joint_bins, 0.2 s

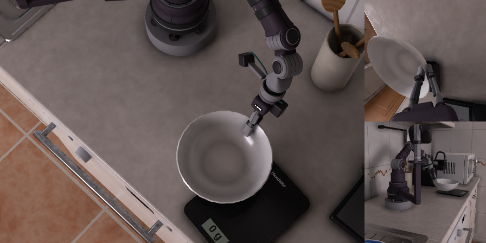R joints -46 48 -14 78 18 51 -21, 311 129 1023, 24 -27 -93, -64 67 -36, 4. Camera 666 5 1994, -36 -1 -93, 5 100 -3

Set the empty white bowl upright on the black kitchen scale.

132 144 123 98 115 133 107 0
